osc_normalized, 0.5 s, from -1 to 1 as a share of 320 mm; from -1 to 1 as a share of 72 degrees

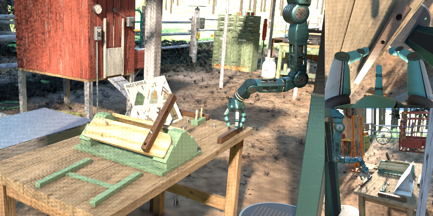R 306 131 44, -1 0 -100, -100 2 1, 55, tips 0 -36 153, 31 18 153, -31 18 152. Base. Camera -381 2082 641, 50 -83 -25, -85 -52 4

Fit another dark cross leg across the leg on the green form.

[0.001, 0.001, -0.016, 0.001, 0.001, -0.007, 0.26, 0.000, 0.000, 0.000, 0.000, 0.000, 0.000, 0.000, 0.000, 0.000, 0.000, 0.000, 0.000]
